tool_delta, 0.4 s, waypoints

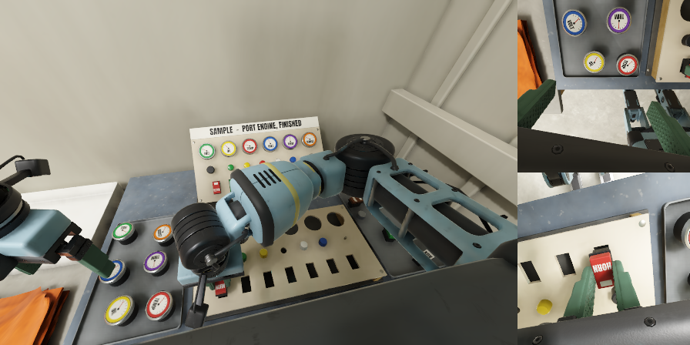R -86 469 143, 0 100 0, -98 0 -20, 22. L -295 312 116, 1 100 -1, 100 -1 -4, 110. Base. Head -11 44. Camera 1432, 0 69 72, 100 0 0

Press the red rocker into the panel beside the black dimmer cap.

R500500514500500501487 B500500500 E500500
